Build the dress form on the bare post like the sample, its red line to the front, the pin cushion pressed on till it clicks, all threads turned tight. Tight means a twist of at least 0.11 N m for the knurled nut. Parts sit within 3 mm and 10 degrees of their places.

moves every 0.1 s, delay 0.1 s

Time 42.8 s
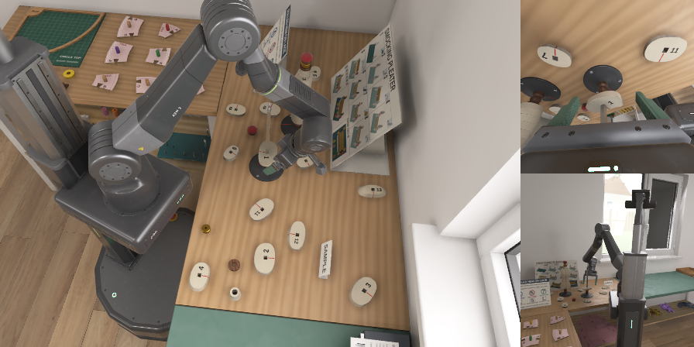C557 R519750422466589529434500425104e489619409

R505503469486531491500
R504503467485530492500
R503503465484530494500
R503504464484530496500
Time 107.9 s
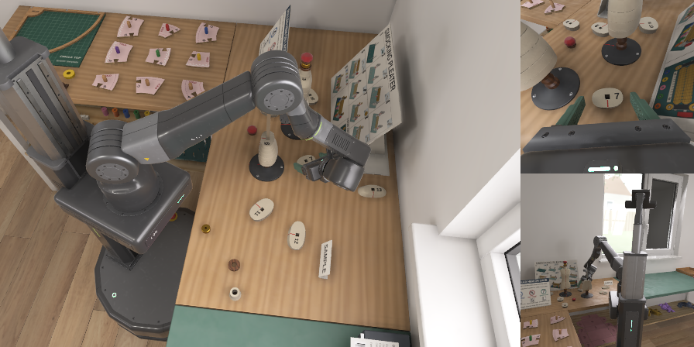C557 R545767434468567567590500543083e512649401

R496511508
R496509507
R497505503
R498502501
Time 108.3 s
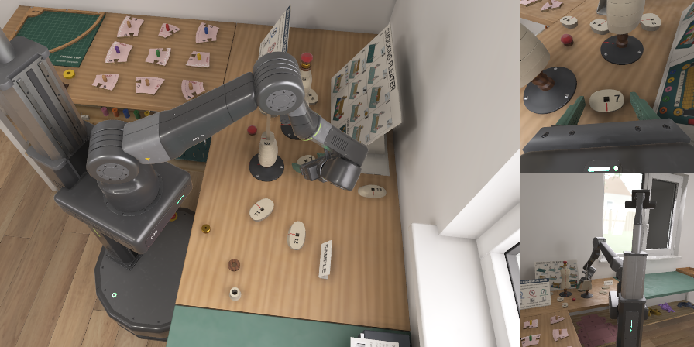C557 R544771437468567567590500543083e513651403

hold
hold
R499499499500500500467
hold
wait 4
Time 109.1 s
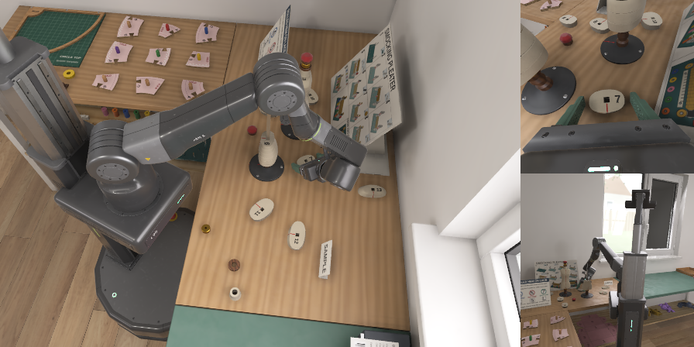C557 R544772437468567567590500543083e514652403

hold
hold
hold
hold
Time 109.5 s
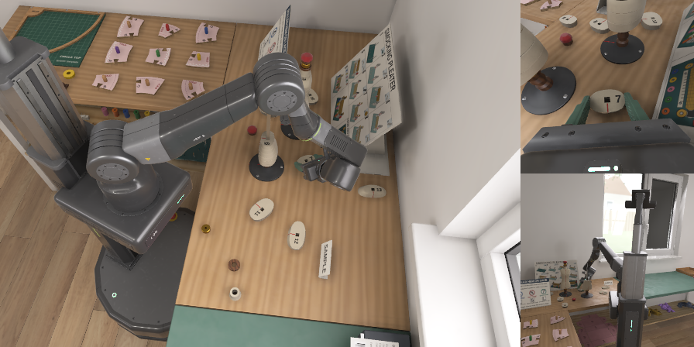C557 R544772437468567567590500543061e514652403

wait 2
R498486499500499500500
R496470497500496500500
R489458489499488499500
R483452482498479498500
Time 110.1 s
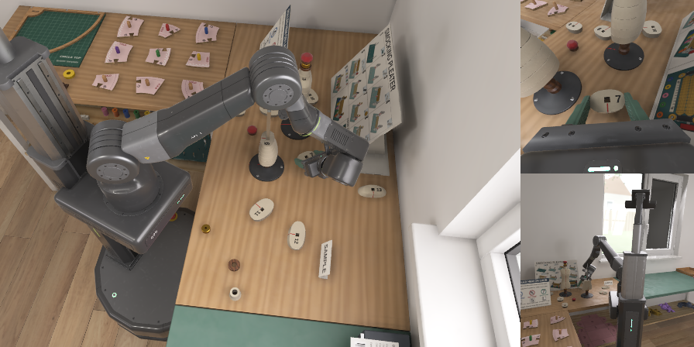C557 R543763436465567565588500547061e511647403

R479450477497471498500
R476452474497467498500
R476455474498466498500
R477458475498465498500
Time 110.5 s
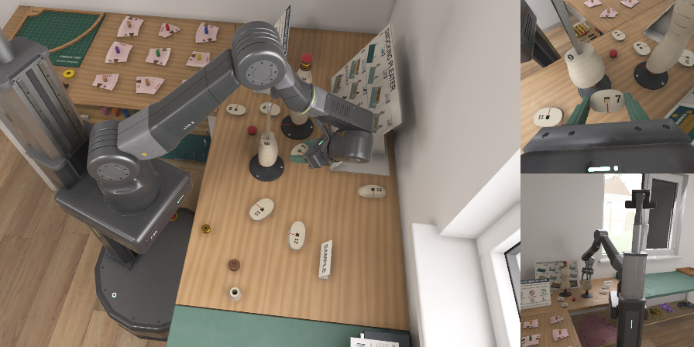C557 R534743426444571543560499580061e503634405

R478461477498465498500
R480463479499465498500
R482465482499465498500
R483468485499465498500
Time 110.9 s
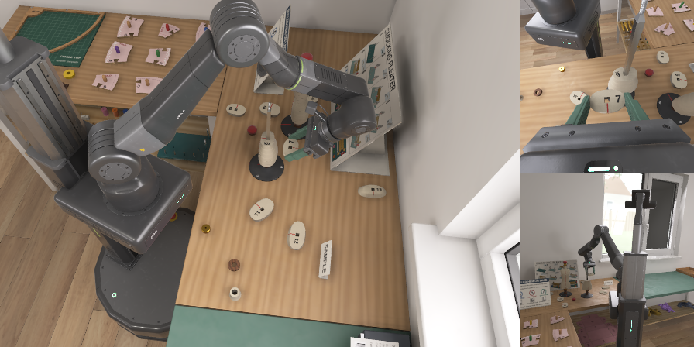C557 R525726417433574509513500599061e494624410

R484471488500465498500
R486473491500465499500
R488475494500465499500
R489477498500466499500
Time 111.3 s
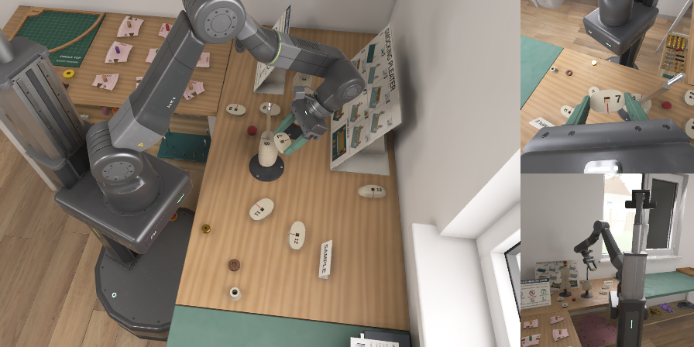C557 R519714412440576475461500592061e482615416

R490479501500466499500
R492482504501466500500
R493483507500466500500
R495484509500466500500
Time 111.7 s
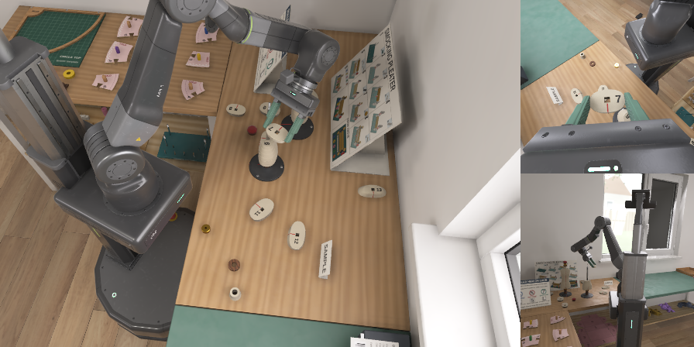C557 R516705413461577449420500560061e469607421

R495485510500466500500
R496487510500467500500
R497487511500467500500
R498486511499466500500
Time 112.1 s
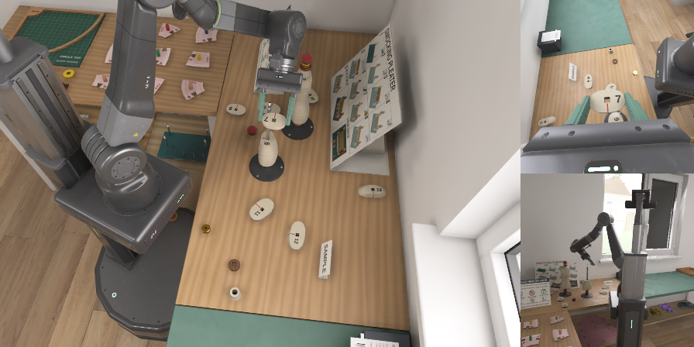C557 R514699418491576436401500513061e455601422

R498486510499466499500
R498487508499466499500
R498488507499466499500
R498489507498467499500
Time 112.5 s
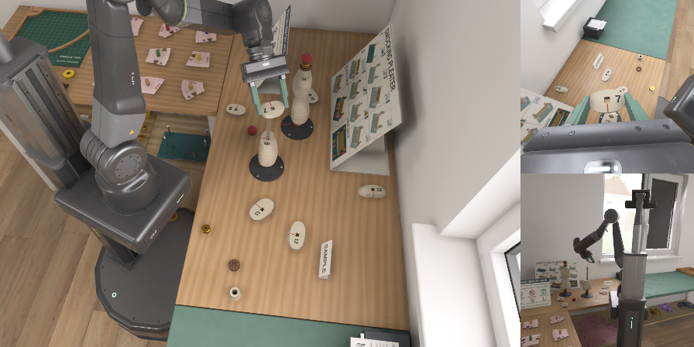C557 R513693423526575439408500461061e441595417

R499492507498467499500
R500495507498466498500
R499498509498466497500
R499501511499467496500
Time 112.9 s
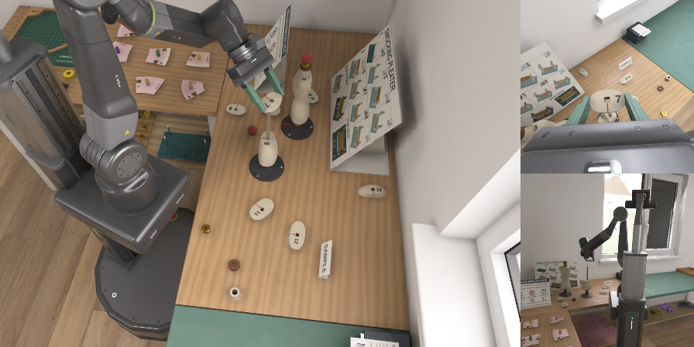C557 R513690426555572457439500421061e429591406

R499504511499470496500
R498505510499474497500
R498505508500480498500
R499504506500486498500
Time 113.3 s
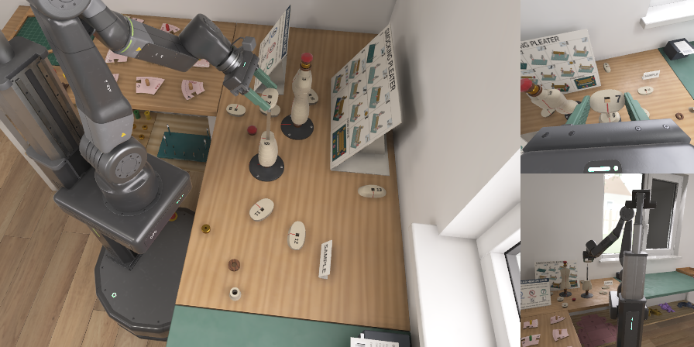C557 R512692431572568483477500403061e422590398

R500502503500492499500
hold
hold
hold
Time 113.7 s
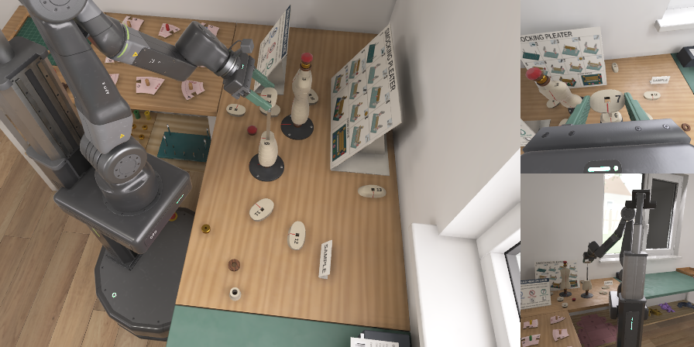C557 R512693433574567491488500401061e421590396

hold
hold
R501499498
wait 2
R500500500
hold
R500502499
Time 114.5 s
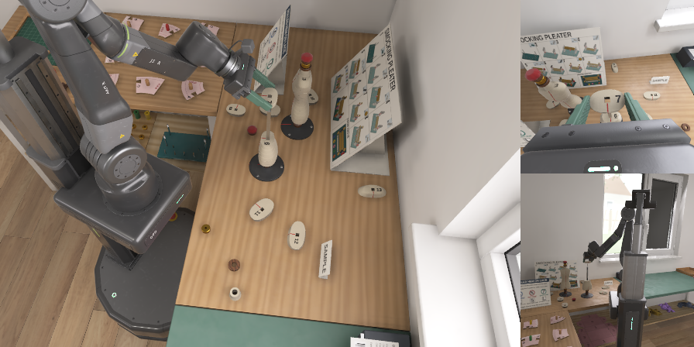C557 R513693433574567491487500401061e421590396

R499504499
R499508499
R500511500
R500514500
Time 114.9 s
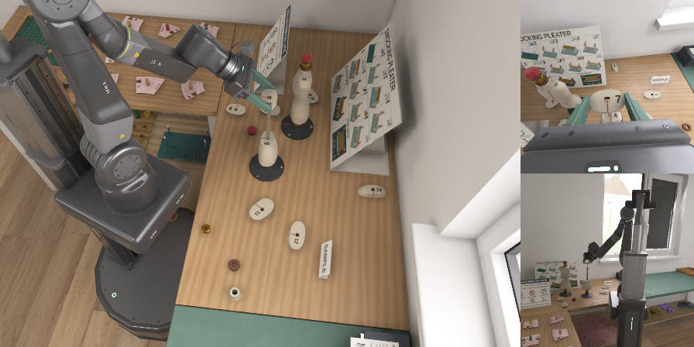C557 R512695433574567491487500401061e422590397

R500515499
R500515499
R500516499
R500520499
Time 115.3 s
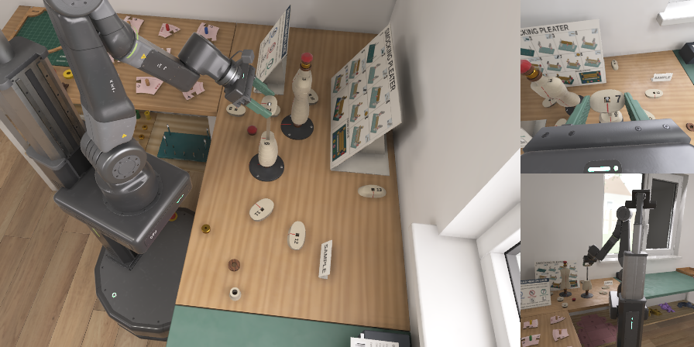C557 R513701433574567490487500401061e427591402

R500527499
R500536499
R500544499
R500546500
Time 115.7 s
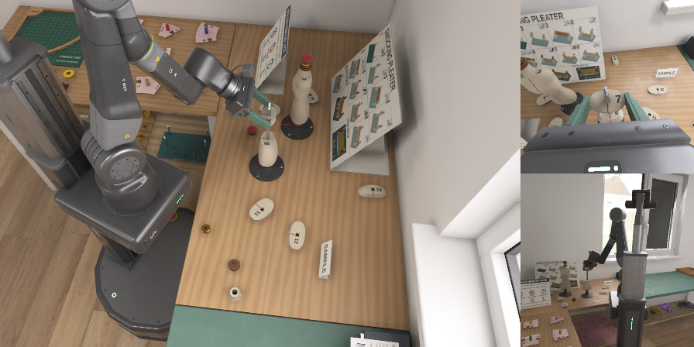C557 R513713433574567490487500401061e439594409

R500541499
R499532499
R499522499
R499513499
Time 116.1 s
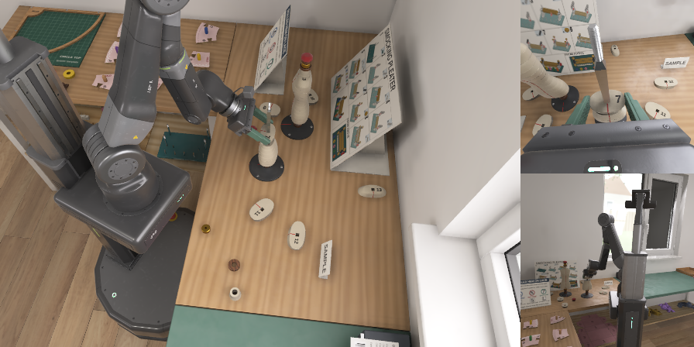C557 R513731433574567490487500401061e460603420

hold
hold
hold
R500500499500500500514
hold
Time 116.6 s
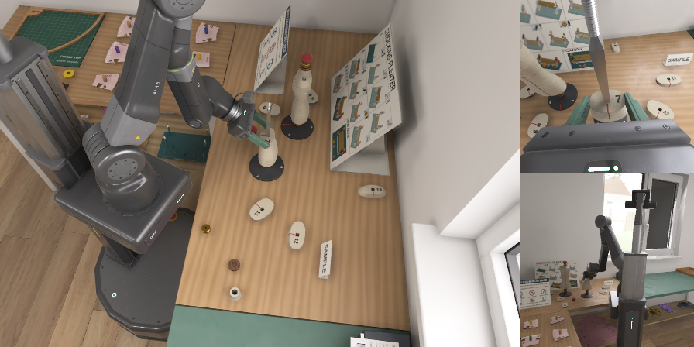C557 R513734433574567491487500401061e465606422

hold
hold
hold
hold
R494495500
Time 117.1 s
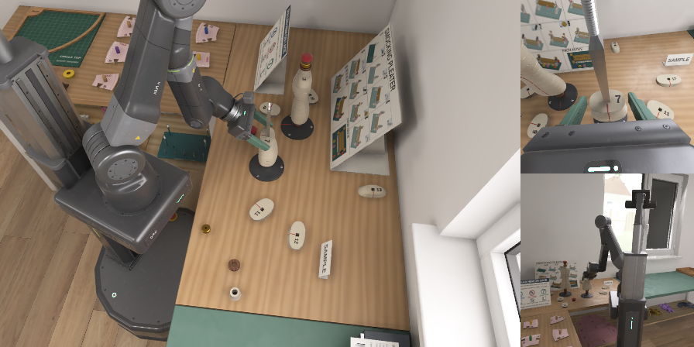C557 R513734433574567490487500401075e465606422

R486487501
R482484500500502500500
R484488497500505501500
R486494492500509502500
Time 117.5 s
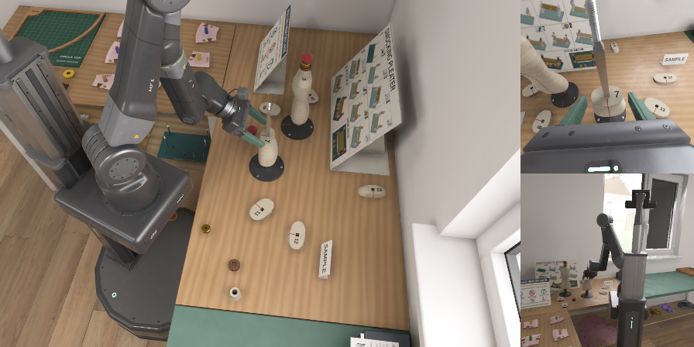C557 R508730433574567490486500401075e458602421

R486497487501515502500
R486499484501519502500
R486500483501523503500
R486501481501525503500
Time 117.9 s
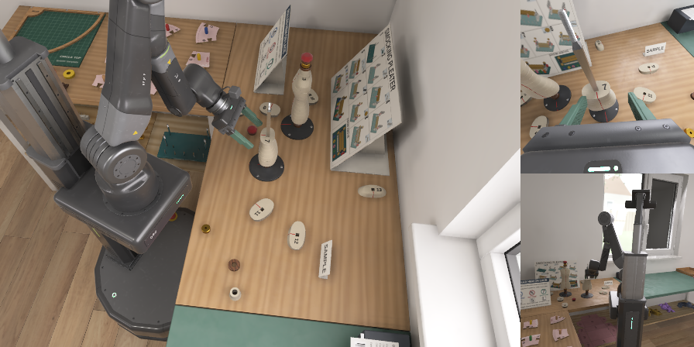C557 R502728428568569476466500406075e450600424

R485502480501527502500
R486502482500526501500
R490500487500522500500
R494500492500515500500
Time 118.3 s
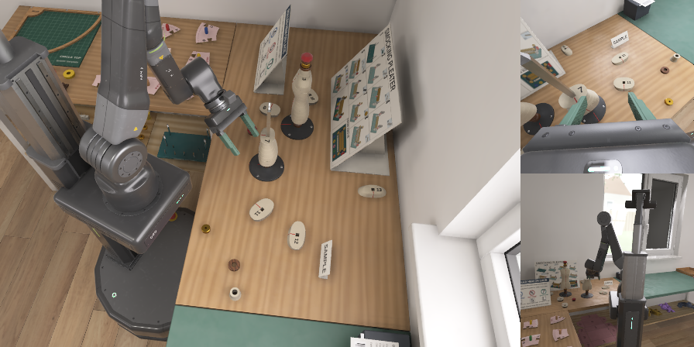C557 R496729421552572454434500425075e445601430

hold
hold
R500499499500500500500
hold
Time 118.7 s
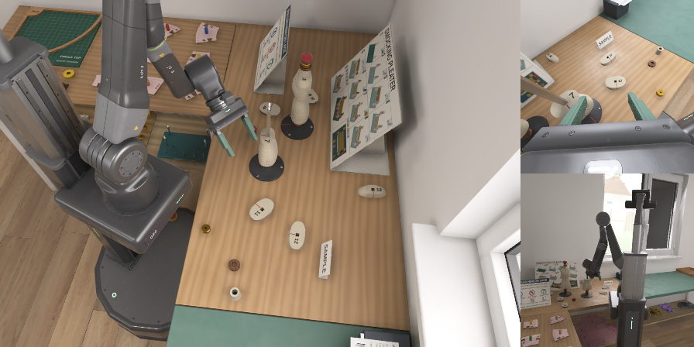C557 R494729419545572447424500435075e445601432

hold
B498503504
B492511515
R499500500 B484522530
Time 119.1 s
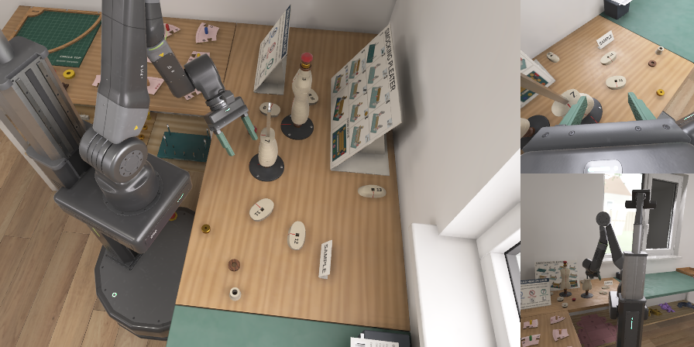C557 R494729420546572448425500434075e445601432

B475532544
B469540555
B465545562
B463547565
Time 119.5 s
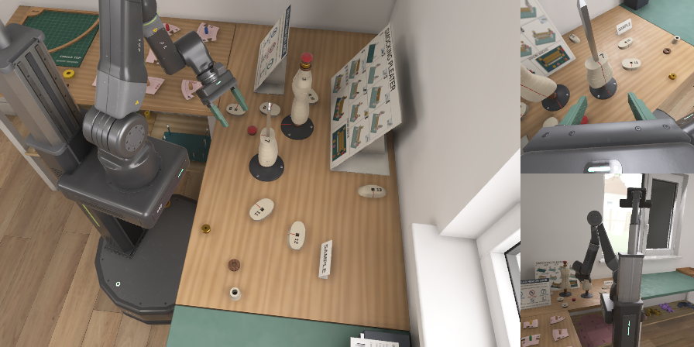C557 R487729452553572455435500424075e437601453

B464545563
B467541558
B473534548
B481525535
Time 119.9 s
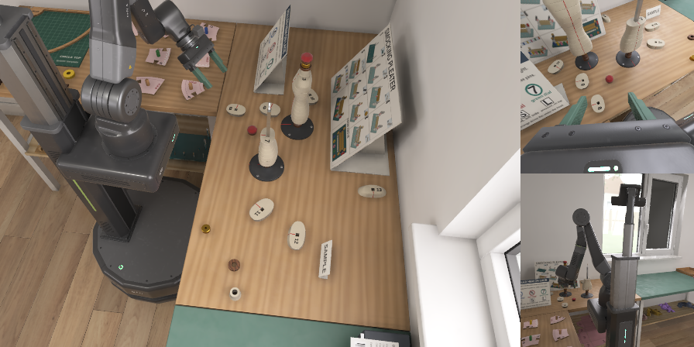C557 R470729491560572465450500413075e422601483

B490514520
hold
hold
hold
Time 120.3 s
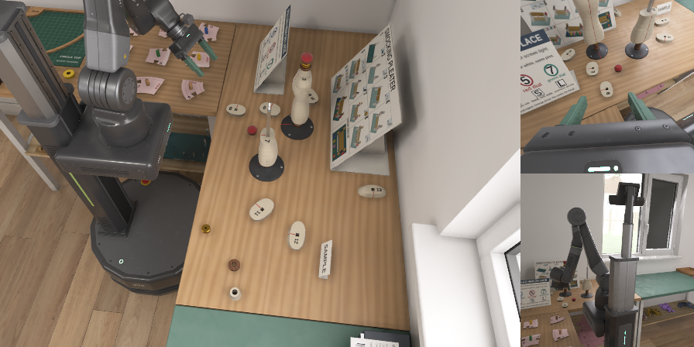C557 R465729500562572469455500411075e414601493

hold
hold
hold
hold
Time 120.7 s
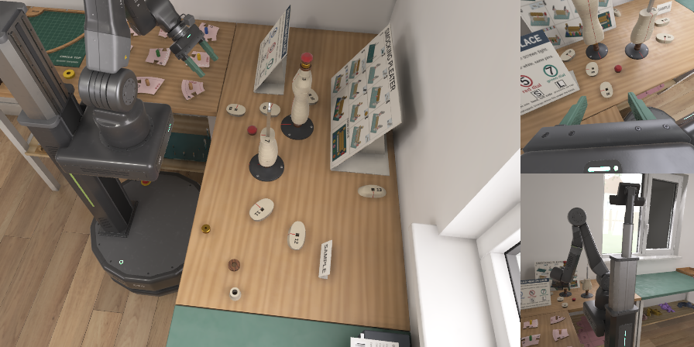C557 R465729500562572469455500411075e414601493

hold
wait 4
R507509497501498502500
R514520494502496504493
R519528492503495506500
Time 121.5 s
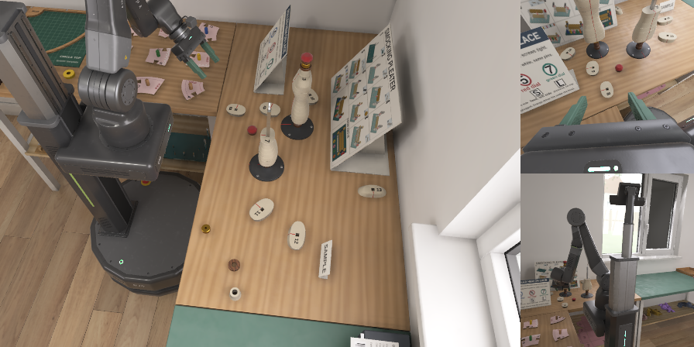C557 R467732499561573470456500410075e416602494

R521532492503495507500
R522535491504495508500
R522537491504495509500
R523537490504494509500
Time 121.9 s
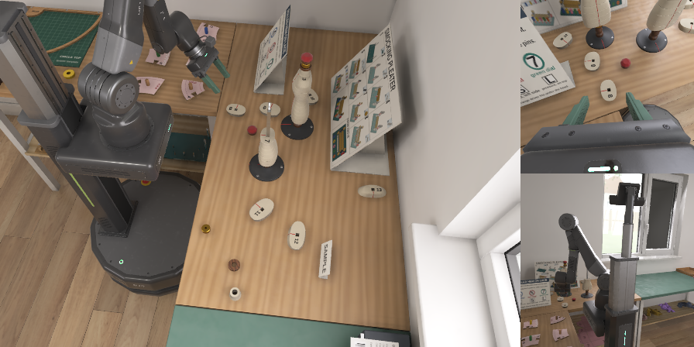C557 R476747496555581478463500407068e435609498

R523535491503494508500
R519529491503494507500
R514524494502494505500
R507521496501496503500
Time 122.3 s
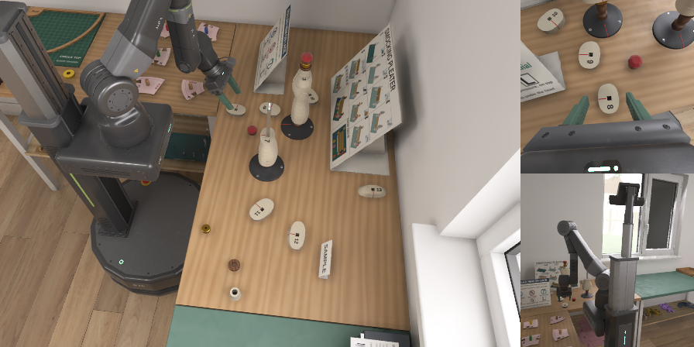C557 R485761492546587486471500404068e460619493

R503518499501499501500
R500510500
R499503500
hold
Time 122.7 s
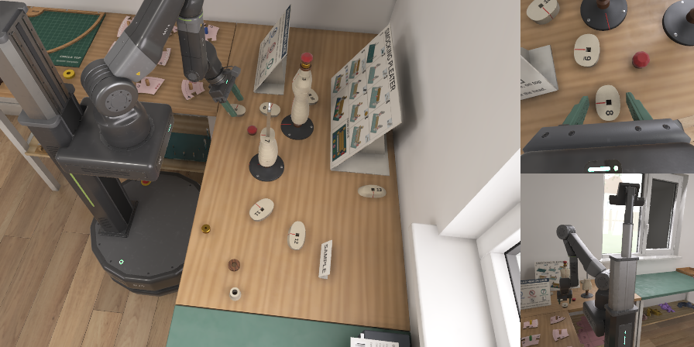C557 R487768492545588487473500404068e469626492

hold
hold
hold
hold
R499499499
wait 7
R499506499
R500512499
R500511499
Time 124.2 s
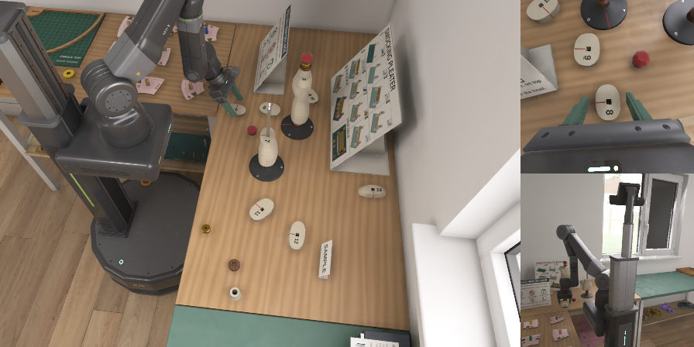C557 R486769492545588487473500404068e470627492

R500507499
R499503499
hold
hold
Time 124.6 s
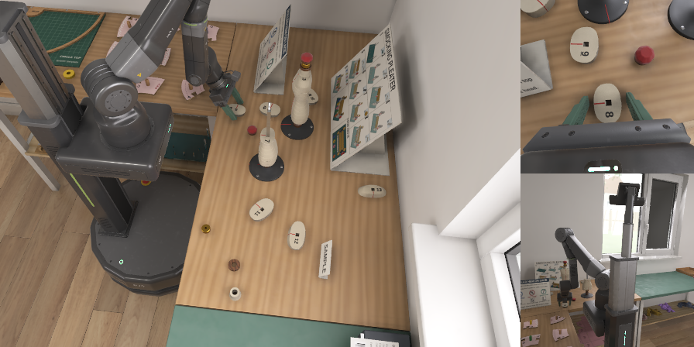C557 R487772492545588487473500404068e473631494

R499500499500500500467
hold
hold
hold
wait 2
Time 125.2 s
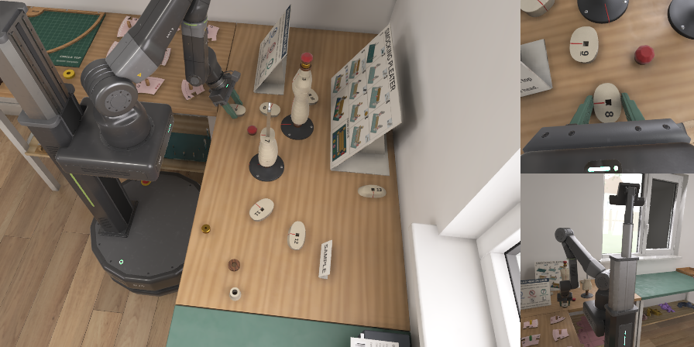C557 R486772492545588487473500404047e473631494

hold
hold
R500486498500501500500
R500474496500503500500
R499471491500509499500
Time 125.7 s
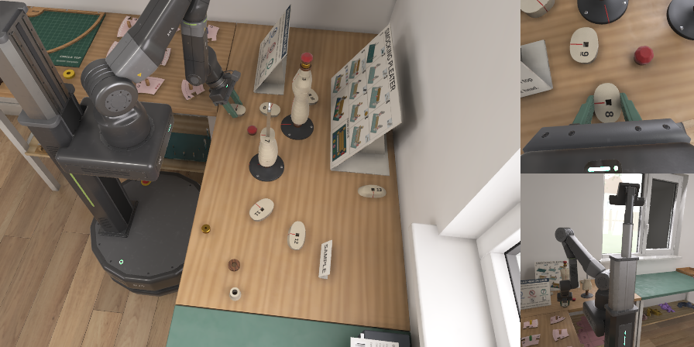C557 R487770491545588487472500404046e471628493

R498474485500516499500
R499476481499521499500
R499478478499524499500
R498480477499525499500
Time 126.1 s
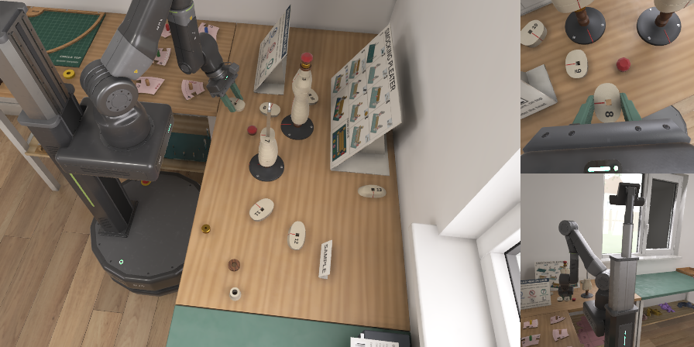C557 R486759486542588478453500412046e460617490

R498482477499526499500
R498482476498527499500
R497482475498530499500
R497480474498533499500
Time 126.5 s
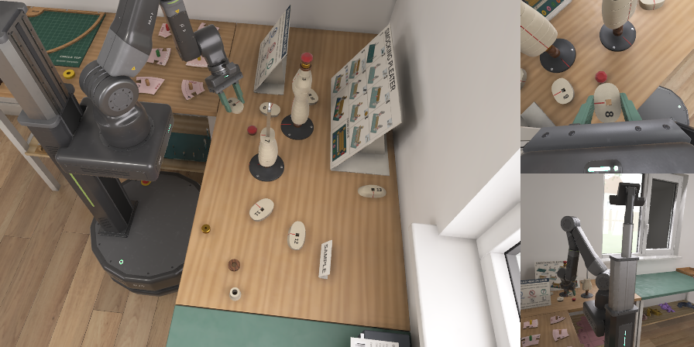C557 R486751476531587463423500437046e450611489

R497480473499534500500
R497479474499535500500
R497479476499536500500
R497479477500536501500
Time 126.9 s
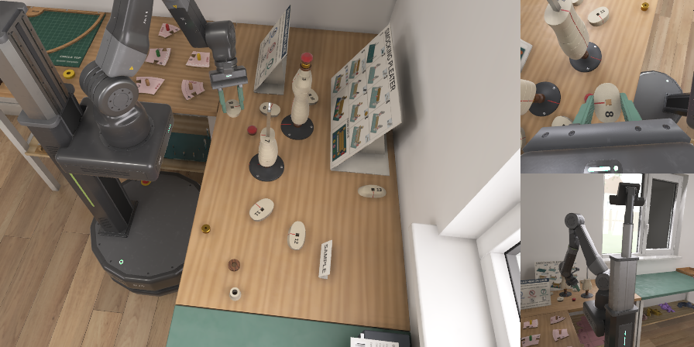C557 R485742465509587452402501482046e447606483

R498479478500535501500
R498479480500535500500
R498480481500535500500
R499480482500535500500
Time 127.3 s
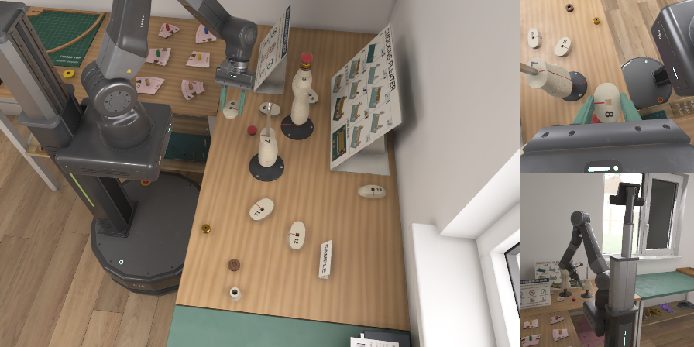C557 R483733456483587454406500535046e447603473

R500480483500535500500
R501479483500535500500
R501479484500535500500
R502480484500535500500
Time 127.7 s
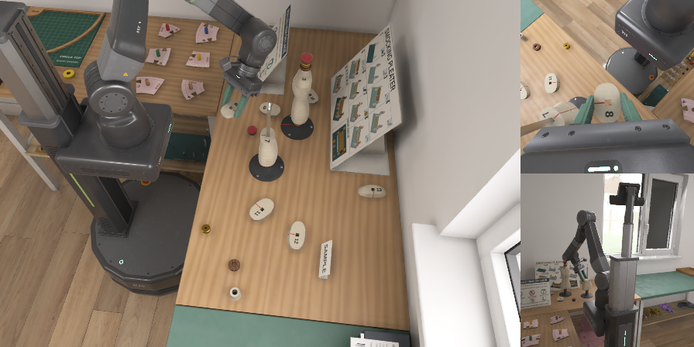C557 R484724449462588470438500578046e448601462

R502480485500535499500
R503480485500534500500
R504481486500534500500
R506481486499535500500
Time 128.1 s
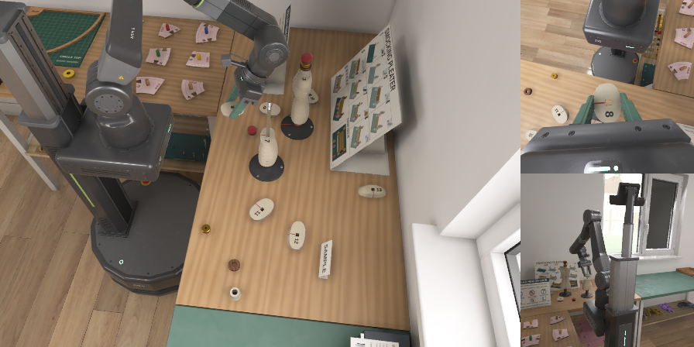C557 R485715442453588494487499599046e447599452

R507481486499535500500
R508482486500534500500
R510482486500534500500
R513483487500535500500
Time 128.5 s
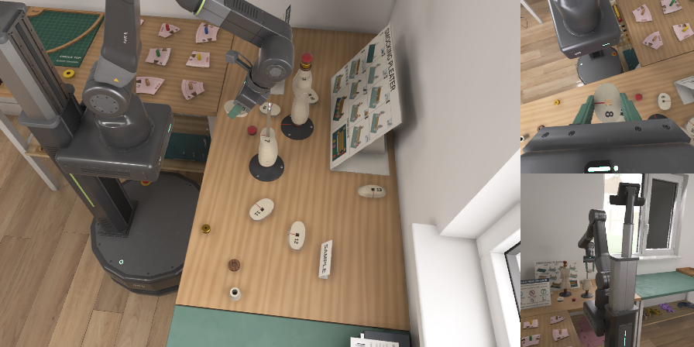C557 R488707436456588518539500592046e444598444

R514484487500535500500
R517485487500535500500
R519486487500535499500
R521487488500534499500
